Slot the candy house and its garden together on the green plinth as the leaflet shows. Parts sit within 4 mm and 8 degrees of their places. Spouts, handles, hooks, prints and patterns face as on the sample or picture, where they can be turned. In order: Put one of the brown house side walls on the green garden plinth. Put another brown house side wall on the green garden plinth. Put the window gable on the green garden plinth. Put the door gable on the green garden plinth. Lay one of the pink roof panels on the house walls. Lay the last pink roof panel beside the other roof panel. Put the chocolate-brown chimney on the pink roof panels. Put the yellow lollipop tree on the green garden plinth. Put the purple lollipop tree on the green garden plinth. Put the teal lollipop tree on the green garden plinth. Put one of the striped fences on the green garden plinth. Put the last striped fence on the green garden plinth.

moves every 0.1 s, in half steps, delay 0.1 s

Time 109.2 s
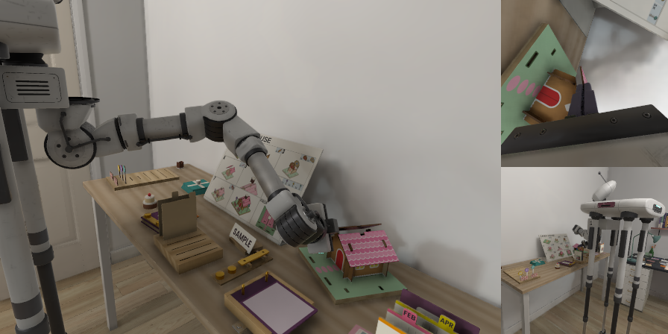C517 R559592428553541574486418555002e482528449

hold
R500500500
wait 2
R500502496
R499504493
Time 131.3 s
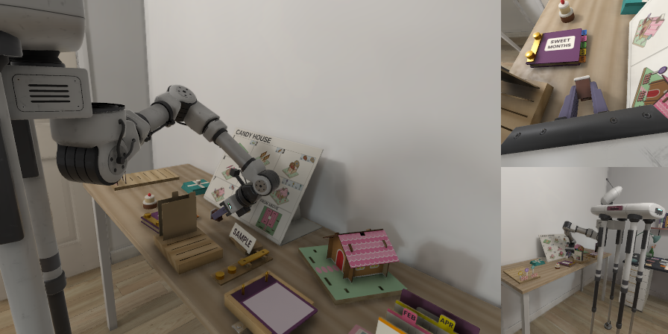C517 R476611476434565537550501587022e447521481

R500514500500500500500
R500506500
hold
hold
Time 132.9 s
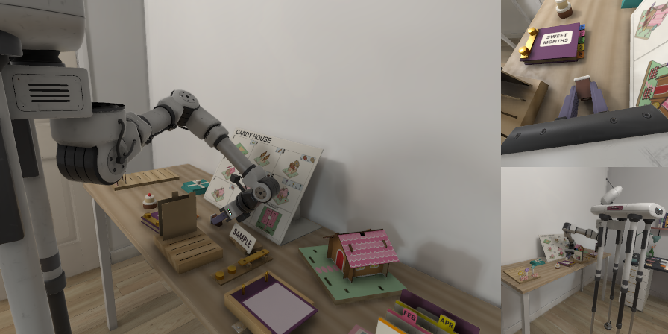C517 R476614476433564538550501587022e448523481

hold
R500500500500498500523
hold
R500500500500500500500
hold
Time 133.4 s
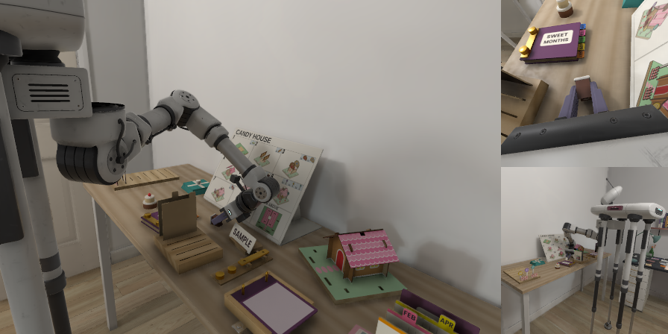C517 R476614476433564537549501587022e448523481

hold
hold
hold
hold
R499484502495500491500
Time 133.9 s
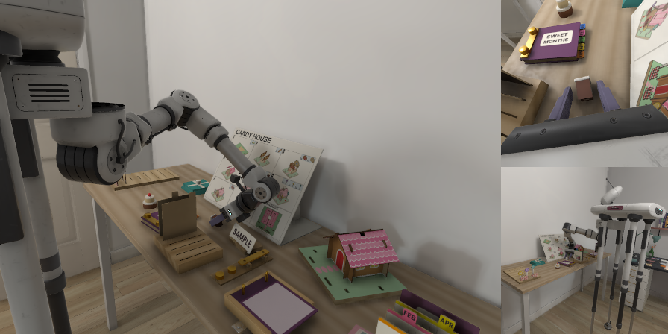C517 R476614476433564537549501587045e448523481

R496468503490500484500
R495458502487500476500
R497462501485500472500
R496466503482500469500
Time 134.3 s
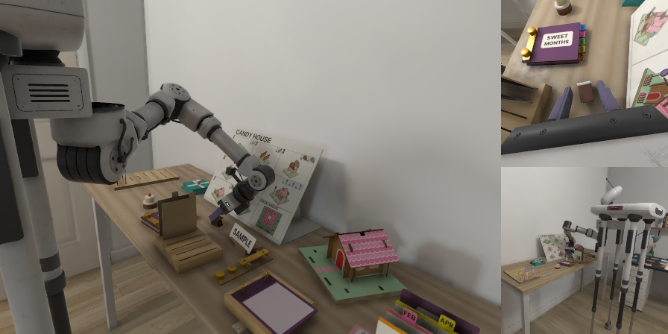C517 R475608477443575532549500587045e435515482

R496472503482500469500
R497476501482500469500e401502503
R499480502480500468500e394526504
R499482502480500468500e396528498
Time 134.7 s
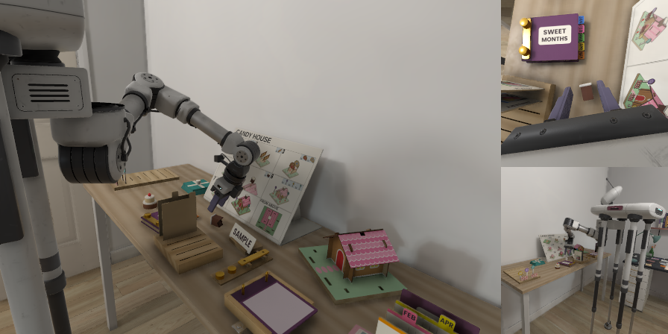C517 R474602477463590521550500587045e413514482

R499482502482498469500e409522491
R500486500482498469500
R500488500482500469500
R499490502482500469500
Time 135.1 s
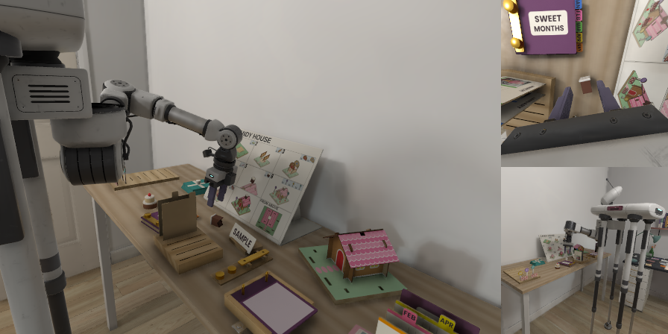C517 R474598477485599508549500587045e394519479

R499490502482500469500
R500492500480500468500
R500494500481500466500
R500496500483500467500
